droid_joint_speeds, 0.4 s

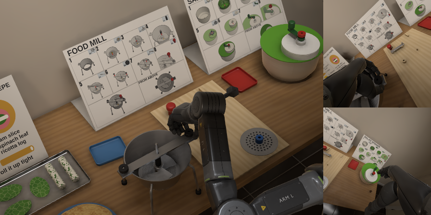R joints 138 14 -70 81 -91 111 -112, 436 -10 442, 0 0 -100, 100 0 0, 96, tips 15 -12 123, 21 106 124, 4 106 125, -13 107 122, -28 104 102. L joints 143 94 -109 113 78 -82 30, 422 485 186, 0 0 -100, -98 -22 0, 30, tips 16 -25 124, 21 -69 125, 4 -69 125, -12 -63 122, -28 -66 110. Torso joints 194. Base. Camera -566 945 1350, 67 -26 -70, -41 -91 -6

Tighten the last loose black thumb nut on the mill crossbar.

[-0.02, 0.01, -0.01, 0.02, 0.00, -0.01, 0.01, 0.00, 0.000, 0.000, 0.000, 0.000, 0.000, 0.000, 0.000, 0.000, 0.000, 0.000, 0.000, 0.000, 0.000, 0.000, 0.000, -0.06, -0.54, -0.24, 0.05, -0.47, -0.88, 2.23, 0.67, -0.003, 0.001, 0.000, 0.000, -0.002, 0.000, 0.000, 0.000, 0.000, 0.000, -0.016, 0.000, 0.000, -0.015, 0.000, 0.007, 0.000, 0.000, 0.000]
